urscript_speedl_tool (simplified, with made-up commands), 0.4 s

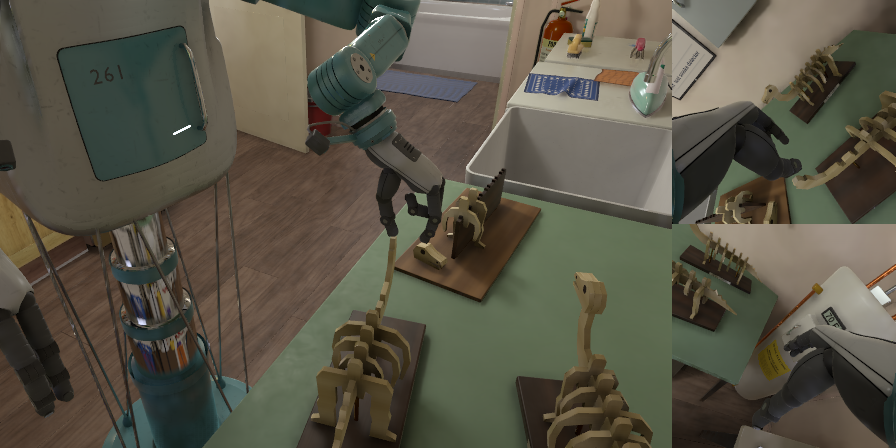R -279 348 326, 0 100 0, 76 0 -65, 96, tips 15 -12 123, 21 106 124, 4 106 125. L 101 393 603, 1 100 -1, -93 1 36, 17, tips 15 -24 125, 15 -69 126, 6 -44 71. Base. Camera 1446, 0 53 85, 100 0 0

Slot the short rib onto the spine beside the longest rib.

right: speedl(in_tool([0.000, 0.000, 0.000, 0.00, 0.00, 0.00]), a=5)
right: rq_move(0)
right: set_thumb([0.000, 0.000, 0.000])
right: set_index([0.000, 0.000, 0.000])
right: set_middle([0.000, 0.000, 0.000])
left: speedl(in_tool([-0.223, -0.035, -0.002, -0.01, 0.00, 0.21]), a=5)
left: rq_move(207)
left: set_thumb([0.000, 0.000, 0.000])
left: set_index([0.000, 0.000, 0.000])
left: set_middle([0.000, 0.000, 0.004])
set_base([0.000, 0.000, 0.000])
